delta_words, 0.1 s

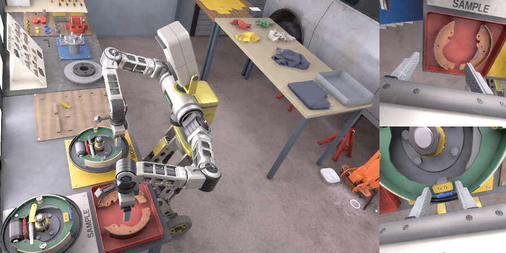R -160 1059 965, 0 100 0, -39 0 92, 49. L -62 959 561, 0 100 0, -31 0 95, 90. Base. Camera 1165, 13 68 72, 98 -18 0

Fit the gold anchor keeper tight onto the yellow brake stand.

R right 0 close 28 B500500500
